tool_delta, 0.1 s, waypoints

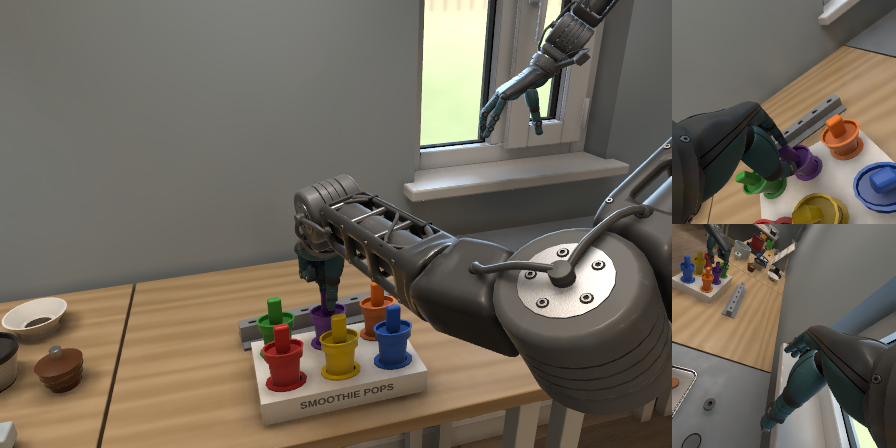R 386 275 1121, 0 100 0, -100 0 0, 96, tips 15 -12 123, 21 106 124, 4 106 125, -13 107 122. L -30 430 703, 0 100 2, 27 2 -96, 16, tips 15 -25 124, 15 -69 125, 7 -43 70, -10 -40 63. Base. Camera 568, -1 40 92, 100 4 0

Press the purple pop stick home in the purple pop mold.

R501500501500500501500 L500500500500500500499t500501500i500501500m499500502r500500503 B500500500
